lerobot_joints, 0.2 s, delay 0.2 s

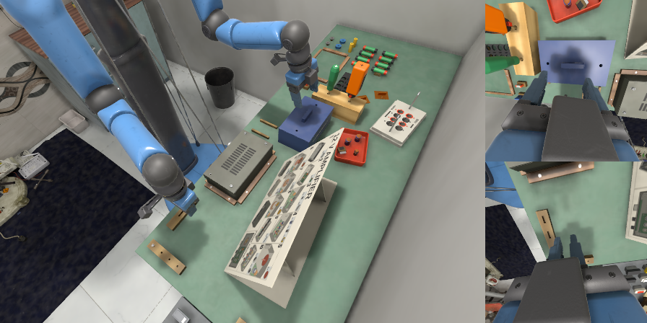R joints 13 1 96 0 -98 -104, 431 -297 98, 0 1 -100, 100 1 0, 18. L joints -5 8 100 -10 -98 -8, 523 217 172, 18 15 -97, -17 -97 -18, 71. Torso joints 816. Base. Camera 785 -396 780, -39 39 -83, 80 59 -9
{"right_j1.pos": 13.3, "right_j2.pos": 0.8, "right_j3.pos": 96.5, "right_j4.pos": 0.4, "right_j5.pos": -97.6, "right_j6.pos": -104.1, "right_grip.pos": 19, "left_j1.pos": -4.6, "left_j2.pos": 8.3, "left_j3.pos": 99.5, "left_j4.pos": -9.7, "left_j5.pos": -97.7, "left_j6.pos": -8.1, "left_grip.pos": 75, "t1.pos": 816.4, "forward.pos": 0.0, "left.pos": 0.0, "turn_left.pos": 0.0}

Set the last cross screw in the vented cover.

{"right_j1.pos": 27.7, "right_j2.pos": 1.2, "right_j3.pos": 91.0, "right_j4.pos": 0.0, "right_j5.pos": -92.5, "right_j6.pos": -118.5, "right_grip.pos": 19, "left_j1.pos": -4.6, "left_j2.pos": 8.4, "left_j3.pos": 99.5, "left_j4.pos": -9.7, "left_j5.pos": -97.7, "left_j6.pos": -8.1, "left_grip.pos": 75, "t1.pos": 816.4, "forward.pos": 0.0, "left.pos": 0.1, "turn_left.pos": 0.0}
